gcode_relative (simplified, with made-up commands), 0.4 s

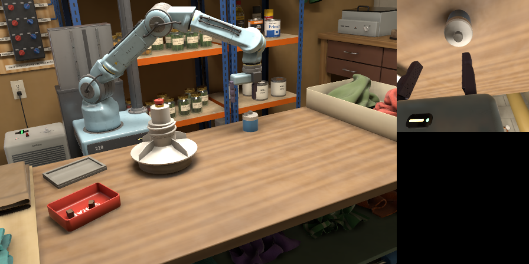R 463 485 132, 0 0 -100, 10 99 0, 72. Base. Camera 1591 -224 521, -86 37 -37, 42 91 -6

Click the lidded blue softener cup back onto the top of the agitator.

G91 G1 X-5.9 Y25.0 Z-38.1 A0.0 B-0.2 C5.3 S72.0
